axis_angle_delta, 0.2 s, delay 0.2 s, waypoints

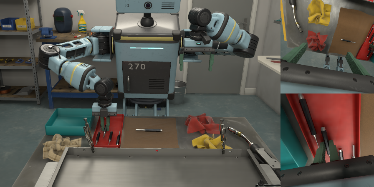R 421 -185 19, 0 0 -100, -3 100 0, 12. L 449 210 329, 0 0 -100, 0 -100 0, 110. Base. Camera 1607 13 659, -93 -3 -36, -3 100 1

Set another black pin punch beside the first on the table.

right position: 0.0 0.0 1.3; rotation: -0.01 -0.35 -0.94 0.2; gripper: 0.0
left position: 0.0 0.1 0.1; rotation: -0.98 0.19 -0.01 0.3
base: 0.0 0.1 0.0
